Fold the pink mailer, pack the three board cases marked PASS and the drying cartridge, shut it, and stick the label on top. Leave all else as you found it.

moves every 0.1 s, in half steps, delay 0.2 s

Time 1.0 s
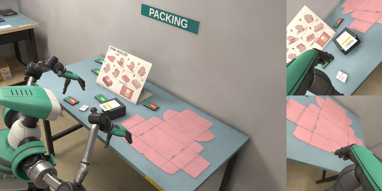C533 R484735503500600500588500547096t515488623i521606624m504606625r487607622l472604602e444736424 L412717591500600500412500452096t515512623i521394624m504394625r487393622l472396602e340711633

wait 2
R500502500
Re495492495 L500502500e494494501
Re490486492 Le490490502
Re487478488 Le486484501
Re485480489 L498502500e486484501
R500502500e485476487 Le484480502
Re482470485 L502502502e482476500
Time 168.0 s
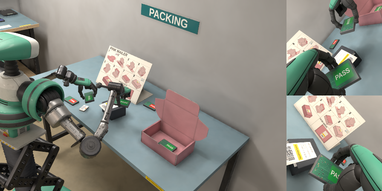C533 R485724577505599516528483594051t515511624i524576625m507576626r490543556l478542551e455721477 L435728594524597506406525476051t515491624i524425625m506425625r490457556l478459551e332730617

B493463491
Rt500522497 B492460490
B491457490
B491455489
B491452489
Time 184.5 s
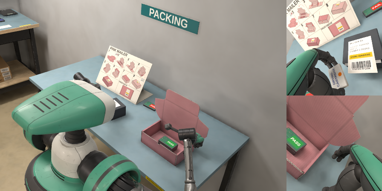C533 R574731492504600507555491583072t515503624i524590625m506590625r490540566l478539559e554722391 L444738599501600503456503410055t515489624i524420625m506419625r490458556l478459551e370710522

R507500486 L601496439500508498500
L601496439500510500500
R500500500 L601496439500510500500
L601494439500510498500
L601494439500508498500
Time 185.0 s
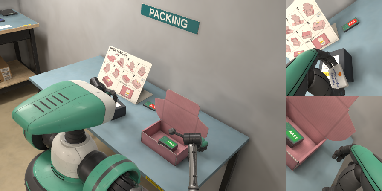C533 R576731486504600507553491585072t515503624i524590625m506590625r490540566l478539559e554721385 L469737583501600503450503414055t515489624i524420625m506419625r490458556l478459551e382715527

L601496439500508500500
L601496439500508500500
L599496439500510500500
L599496439500510500500
L599496439500508500500
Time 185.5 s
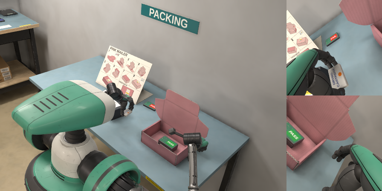C533 R576731486504600507553491585072t515503624i524590625m506590625r490540566l478539559e554721385 L494736568501600502444503417055t515489624i524420625m506419625r490458556l478459551e403722530

L601494437500508498500
L601494437500508498500
L599496439500508500500
L599496439502508500500
L599496439502508498500e585482479
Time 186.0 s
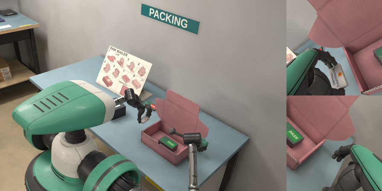C533 R576731486504600507553491585072t515503624i524590625m506590625r490540566l478539559e554721385 L519735553502600502438502422055t515489624i524420625m506419625r490458556l478459551e426723528

L599496439500508498500
L598504441500508500500
L590516443500508500500
L561548462502506498500
L529574481
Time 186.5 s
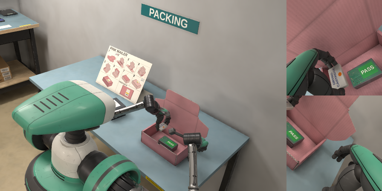C533 R576731486504600507553491585072t515503624i524590625m506590625r490540566l478539559e554721385 L544735538501600502432502426055t515489624i524420625m506419625r490458556l478459551e448719522

L505580497
L500562500
L498544502
L498530500
L498516500
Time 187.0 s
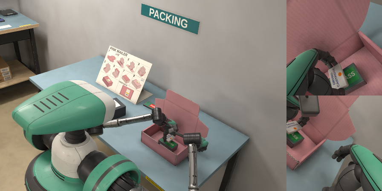C533 R576731487504600507553491585072t515503624i524590625m506590625r490540566l478539559e554721385 L553749532502600502430503428055t515489624i524420625m506419625r490458556l478459551e452723516

hold
hold
L500502500e499486513
Le496472528
Le494460536
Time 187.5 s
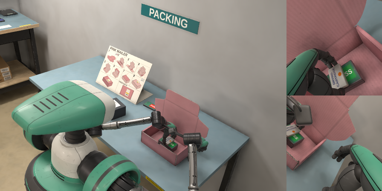C533 R576731486504600507553491585072t515503624i524590625m506590625r490540566l478539559e554721385 L553753532502600502430503428055t515489624i524420625m506419625r490458556l478459551e451725515

Le495458534
Le497454531
L498502502
Le499484513
hold
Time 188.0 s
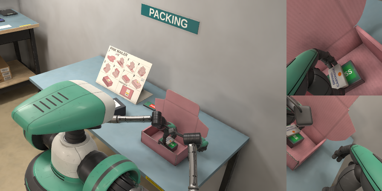C533 R576731486504600507553491585072t515503624i524590625m506590625r490540566l478539559e554721385 L553753532502600502430503428055t515489624i524420625m506419625r490458556l478459551e450715523

hold
hold
Rt500504500i500496500m500496500 L500500500500500502500t501486498i500507499m499506499r500499500
Rt500510500i500491500m500490500 Lt500497500i500502500m500502500r500499500
Rt500512500i500488500m500488500 L500498500500500500500t500501500i500499500m500499500r500501500
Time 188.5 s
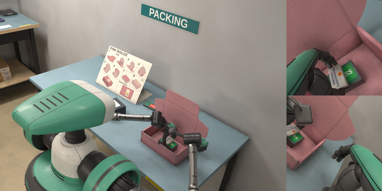C533 R576731486504600507553491585072t515503624i524590625m506590625r490540566l478539559e554721385 L553753533502600502430503428055t515489624i524420625m506419625r490458556l478459551e450713524

R497496505502502500500t500511500i500488500m500488500 L500490500t500501500i500498500m500498500r500501500
R484474528503504497500t500502500i500499500m500499500 L498454500t500501500i500498500m500498500
R465450555507508494500t500508499i500497499m500497499r500500499l500500499 L496414501500500498500t500502500i500498500m500498500
R456434571510510492500t500502500i500498500m500498500r500500501l501500500 L487396513494498491500t500506500i500493500m500494500r500501502l500501501
R453434574510510492500t500499500i500499500m500499500 L472408531488494484500t500508500i500491500m500491500r500501506l501502505
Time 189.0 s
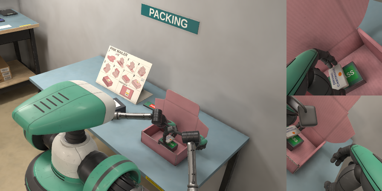C533 R575728490506599509554489583048t515515624i524578625m506578625r490540566l478539559e555721387 L553748533502600502430503428060t515492624i524417625m506417625r490459556l478459551e450712525

R453434574510510492500t500506500i500496500m500496500r500500499 L457436546485490477500t500506500l500501504
R453434574510510492500t500501500i500499500m500499500r500500499 L449464554481488471500l500501503e419512532
R455434574510510492500t500506500i500497500m500498500 L443480558479488468500r500500502l500500502
R455434575510510492500t500498500i500501500m500501500r500500501 L444482560479488468500r500500502
R455434574510510492500 L445484557479488468500t500499500r500500502l501500502
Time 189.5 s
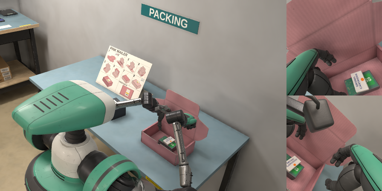C533 R563711509514598517560478577038t515521624i524574625m506574625r490540565l479539559e554718409 L545731542520598491436506423076t515499624i524408625m506408625r490460562l478461555e440710531

R457432573510510492500i500501500 L447484557479488468500r500500502
R465430571511510493500 L447484557479488468500r500500502l500500502
R475426571509508494500e484430567 L445486557480488467500r500500502l500500502
R502424565505506495500e495414550 L445486557480488467500e420508497
R532426561503504497500e494418538 L447486559478488466500e425504494
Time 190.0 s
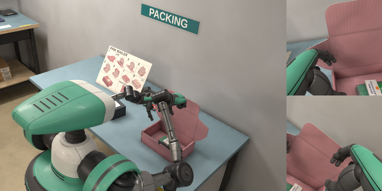C533 R554694527522595523565468569040t515519624i524574625m506575625r490540566l479539559e549708431 L532726556547585478447508416076t515499624i524408625m506408625r490460565l478461558e418715534

R555458562 L456486561478488466500
R563496562 L467490563479490468500
R551536546 L480494568479492468500
R531556528 L489494572478494466500
R515556511 L496496573478494466500
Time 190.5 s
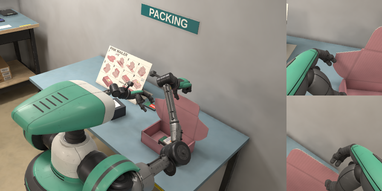C533 R563684543524594524566466567040t515519624i524574625m506575625r490540566l479539559e546691442 L522722570571564470457506410076t515499624i524408625m506408625r490460566l478461559e401717533

R509542504 L499496570481494469500
R504522501 L500496557484496475500
L499496543487496480500
L499498525
R498500498 L500500508497498497500
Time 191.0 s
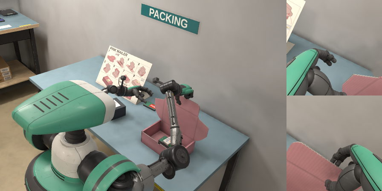C533 R566694546524594524566466567040t515519624i524574625m506575625r490540566l479539559e545696441 L522721587586538465461501408076t515499624i524408625m506408625r490460566l478461559e404721531

hold
hold
hold
Rt500505500i500496500m500496500
hold
Ri500496500m500496500
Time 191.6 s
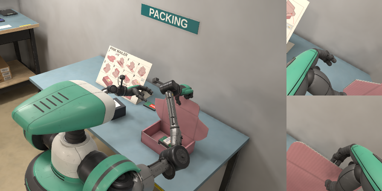C533 R565694546524594524566466567040t515519624i524574625m506575625r490540566l479539559e545696441 L522720589587534465463500407076t515499624i524408625m506408625r490460566l478461559e406722531

Rt500504500i500496500m500496500
Ri500496500m500496500
Rt500504500i500496500m500496500
Rt500504500i500496500m500496500
Rt500504500i500496500m500496500
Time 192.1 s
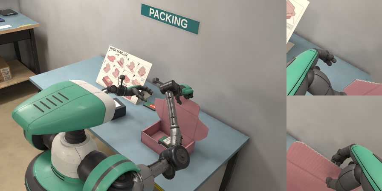C533 R565694546524594524566466567028t515526624i524568625m506568625r490540566l479539559e545696441 L522720589587534465463500407076t515499624i524408625m506408625r490460566l478461559e406722531

Rt500504500i500496500m500496500
Rt500504500i500495500m500496500
Rt500504500i500495500m500496500
Rt500504500i500495500m500496500
Rt500504500i500495500m500496500
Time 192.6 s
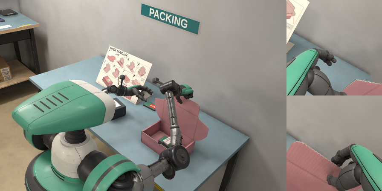C533 R565694546524594524566466567016t515531624i524562625m506562625r490540566l479539559e545696441 L522720589587534465463500407076t515499624i524408625m506408625r490460566l478461559e406722531

Rt500504500i500495500m500496500
Rt500504500i500495500m500496500
Rt500504500i500495500m500496500
Rt500504500i500499500m500496500
Rt500501500i499498499m500498500
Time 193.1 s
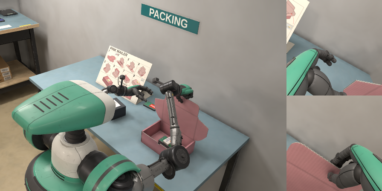C533 R565694546524594524566466567003t515537624i524555626m506556625r490540566l479539559e545696441 L522720589587534465463500407076t515499624i524408625m506408625r490460566l478461559e406722531

Rt501510496i498493497m500497498r500500499l500500499
Rt502519492i497489496m499493496r500500497l500500498
Rt503526488i497486494m499490494l500500497
Rt502524489m499490494r500500497
R498500498507500494500i496486494r500500497l501501497
R491502498517500484500r500500497
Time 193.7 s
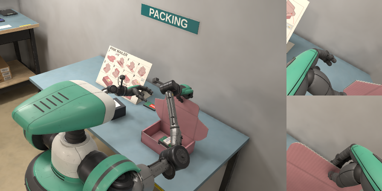C533 R565694546524594524566466567000t515540624i524553626m506553625r490540564l479539557e545696441 L522720589587534465463500407076t515499624i524408625m506408625r490460566l478461559e406722531

R487504495525498476500r500500497l501501498
R486506491529500473500t503523490r500500497l500500498
R487508488528500471500e518540459
R486510485528500471500r500501497l500500498
R486512485528500471500
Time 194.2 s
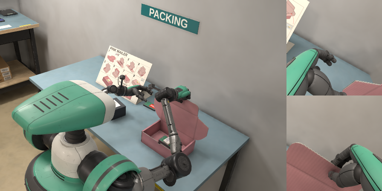C533 R564694546536585538559448561000t515540624i523553626m505553625r490540560l479540554e547703436 L522720589587534465463500407076t515499624i524408625m506408625r490460566l478461559e406722531

R486514483530500471500
R484518481528500471500r499501499l500501499
R481524478527500474500
R478528476527500474500e498536464
R476532477525500474500m500489494r500502499l500501500
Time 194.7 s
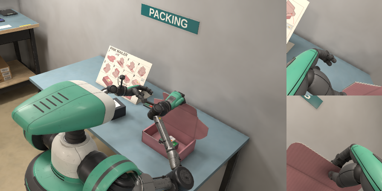C533 R560696542554562556543422545000t515540624i523553626m505554625r490541557l479540552e550714426 L522720589587534465463500407076t515499624i524408625m506408625r490460566l478461559e406722531

R479536480523500476500
R487542487523502476500
R492546492522502479500
R495550495520502479500
R498556498520500479500
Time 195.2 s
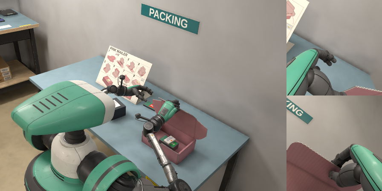C533 R555700536565536567525407525000t515542623i523554626m506554625r490543556l478542551e548722418 L522720588587534465463500407076t515499624i524408625m506408625r490460566l478461559e406721531

R503564503521500477500e486516503
R506562507520500479500
R508546510513502487500
R510534510507502492500
R510532510503502495500
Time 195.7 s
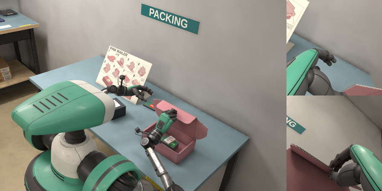C533 R554710535569509572506400506000t515540624i523554626m506554624r490543556l478542551e545727417 L522720588587534465463500407076t515499624i524408625m506408625r490460566l478461559e406722531

R513534512503500495500
R516538517
R516536517498500500500 L503502503
R513532513t502521491
Rt502523489
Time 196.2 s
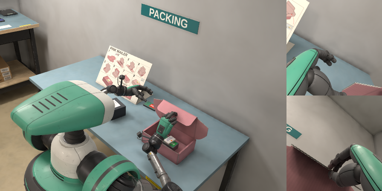C533 R555714537569497572499400498001t516540624i524556627m507557625r490543556l478542551e543728420 L521720588587534465463500407076t515499624i524408625m506408625r490460566l478461559e406721531

hold
hold
Re493510495
R506522507e481526490
Re470540486
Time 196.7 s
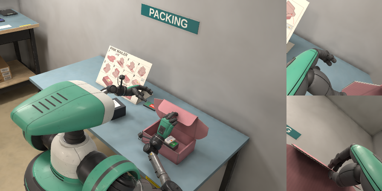C533 R556715538569495572498400496002t516541624i524557627m507559626r490543556l478542551e542728421 L521720588587534465463500407076t515499624i524408625m506408625r490460566l478461559e406721531

Re462546486
Re458544487
Re459538489
R505522505
hold
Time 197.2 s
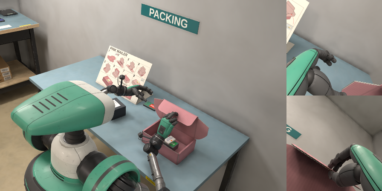C533 R556715538569496572498400496002t516541624i524558627m507559626r490543556l478542551e535735419 L522720588587534465463500407076t515499624i524408625m506408625r490460566l478461559e406722531

hold
R505520505t502522490i497482493m499485493 L506504499t500498500i500501500m500501500
R503508503488498509500t501511496i499491497m499493497 L525504476500496502500t500493500i500506500m500506500
R498494500483496514500t499500500i499500500m499500500 L545504453500494502500t500488500i500512500m500512500
R494480499481496515500t499499500i499501500m499501500 L552502448t500487500i500512500m500512500
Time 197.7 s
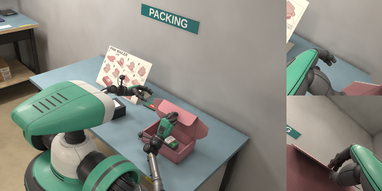C533 R556715537569496572498400497002t517541624i525557627m507559626r490543556l478542551e533738419 L522720588587534465463500407074t515498624i524409625m506408625r490460566l478461559e406722531

R493468497483496514500t500498500i499501500m500502500 L544502457500498500500t500488500i500511500m500512500
R498460500483498516500t500498500i499501500m501503500 L532500470t500496500i500502500m500502500
R496456499481498516500t500496500i499502499m500504500 L524500478t500501500i500501500m500501500
R479454480483498514500t500490500i500512499m500508499r500499502l500500502 L513498487t500498500i500503500m500502500
R463456455485498514500t499485501i500515498m500512500r500498506l501498505 Lt500494499i499505499m500505499r500500499
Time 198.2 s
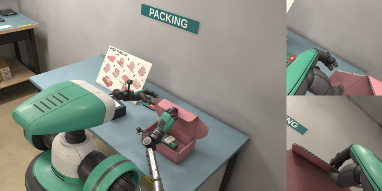C533 R555709537566515573511401511008t516539624i524561628m507562626r490543556l478542551e533740414 L533721577588535468466500406045t515483624i524423625m506422625r490460566l478461559e409724530

R466464432487494517500t499484501i500513498m500512500r500499504l501497504 Lt500499500i500502500m500502500r500501500
R485474423491488523500i500505499m500507500r500497504l501498505 Lt500497500i500502500m500502500r500500499
R512488434492480528500m500501500r500498504l500500503 L500500500t500491499i500505500m500504499r500500498l501500498
R535496447492478530500i500499500l500500503 Lt500498500i500501500m500501500r500499500l501500500
R548500457493478532500i500499500 Lt500503500i500498500m500499500r500500501
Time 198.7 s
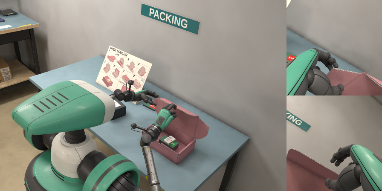C533 R549701524558534575525406523040t515521625i524576625m507576626r490540562l479539557e533742406 L534720576588535468465500406039t515480624i524427625m506426625r490460565l478461559e411724529

R550504458493478532500i500499500r500501502
R550504458493478532500
R550504458493478532500
R551504462495478534500e548436428
R551506464496480536500l500500501
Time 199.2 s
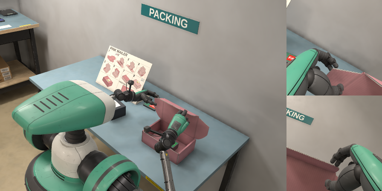C533 R560702513531551581544417535040t515520625i524575625m507574626r490540565l478539559e543735389 L534720576588535468466500406040t515481624i524426625m506426625r490460566l479461559e411724529

R555510469496484538500
R554514474496488538500
R553518480498490539500
R552520484499494541500
R553524488499496541500
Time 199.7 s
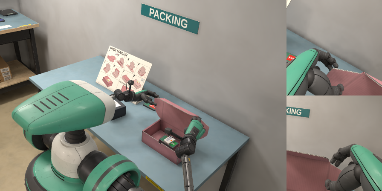C533 R573705505502558581561435545040t515520625i524574625m507574626r490540566l478539560e553720374 L534720576588535468466500406040t515481624i524426625m506426625r490460566l479461559e411724529

R551524491500498539500
R551524491500498539500
R553524490501498541500
R555524490499498541500
R554524494501498541500
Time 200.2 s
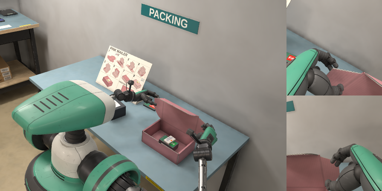C533 R585711502479555581578459548040t515520625i524574625m507574626r490540566l478539560e556711370 L534721576588535468466500406040t515481624i524426625m506426625r490460566l479461559e411724529

R559524505503500540500
R562524519503502540500
R561526544504506538500e507522570
R551524562504508536500e507520587
R516520570504506526500e504514573
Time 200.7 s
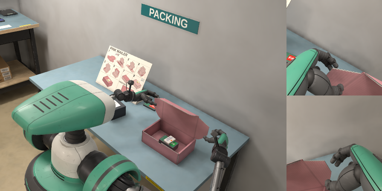C533 R599717504461543582587487548040t515520625i524574625m507574626r490540566l478539560e559708375 L534720576588535468466500406040t515481624i524426625m506426625r490460566l479461559e411724529

R479510562501504514500 Le497496503
R461504547
R466498530
R481500515
R493500506
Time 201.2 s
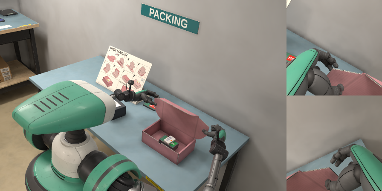C533 R598720519458535584590500544040t515520625i524574625m507574626r490540566l478539560e560711390 L534720577588535468466500406040t515481624i524426625m506426625r490460566l479461559e410724530

hold
hold
hold
Rt500506500i500495500m500494500 Lt500495500i500504500m500504500
hold
Rt500506500i500495500m500494500 Li500504500m500504500
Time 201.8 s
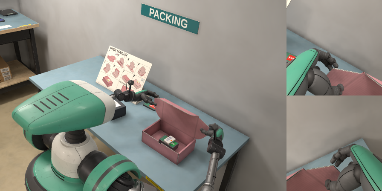C533 R597720520459535584590500544040t515520625i524574625m507574626r490540566l478539560e560711391 L534721576588535468466500406040t515481624i524426625m506426625r490460566l479461559e410724530

Rt500506500i500495500m500494500 Lt500497500i500504500m500504500
Rt500506500i500495500m500494500 Lt500497500i500504500m500504500
Rt500506500i500495500m500494500 Li500504500m500504500
Rt500506500i500495500m500494500 Lt500497500i500504500m500504500
Rt500506500i500495500m500494500 Lt500497500i500504500m500504500
